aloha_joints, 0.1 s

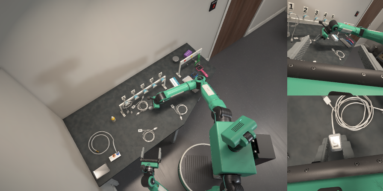R joints 29 66 -36 104 -121 65 19, 604 -446 888, 45 7 -89, 17 -99 1, 27. L joints 43 17 -19 103 -76 74 -25, 571 16 1188, -7 -99 -7, -96 5 26, 110. Torso joints 661. Camera 524 325 2578, 8 -47 -88, -100 -6 -6
[0.750, 0.292, -0.339, 1.792, -1.331, 1.288, -0.442, 1.00, 0.502, 1.151, -0.622, 1.819, -2.107, 1.131, 0.338, 0.25, 0.661]

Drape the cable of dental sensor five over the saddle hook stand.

[0.750, 0.292, -0.339, 1.792, -1.331, 1.288, -0.442, 1.00, 0.547, 1.188, -0.578, 1.893, -2.087, 1.189, 0.409, 0.21, 0.661]
